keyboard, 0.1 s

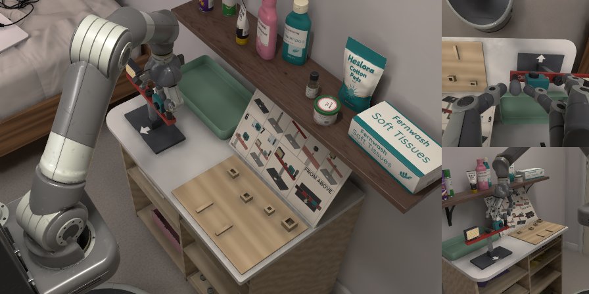R -165 1133 1159, 0 100 4, -57 -3 82, 33, tips 0 -30 175, 30 101 174, 0 27 178, -30 103 173. Camera 1371, 0 76 65, 100 0 0

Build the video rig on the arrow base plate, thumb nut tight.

> a5 r13 s3 z26 index 0 4 -2 ring 0 3 -2
